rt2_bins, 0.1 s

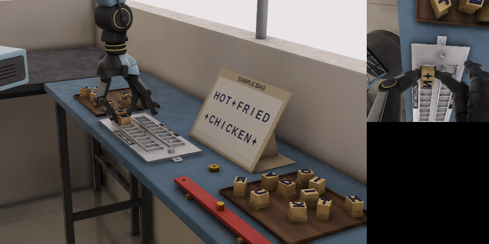R 508 -127 48, 3 -2 -100, 85 -52 4, 24, tips 0 -25 176, 30 95 176, 0 23 178, -30 94 176. Camera -700 -1039 535, 82 47 -33, 50 -87 0

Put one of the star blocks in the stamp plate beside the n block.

0 128 128 127 128 128 128 239 128 128 128 128 128 128 128 128 128 128 128 128
